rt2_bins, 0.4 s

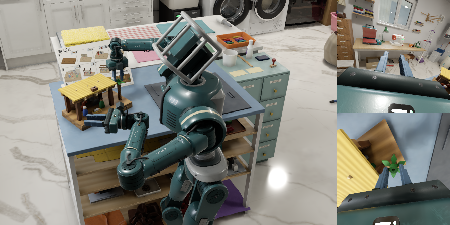R 286 -617 172, 0 0 -100, -96 -28 0, 30. L 455 13 344, 97 -26 0, -26 -97 -1, 30. Base. Camera 412 1327 1225, -17 -82 -55, -98 21 0

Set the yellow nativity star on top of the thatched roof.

0 125 126 153 128 128 132 105 128 128 128 128 128 128 184 128 128 128
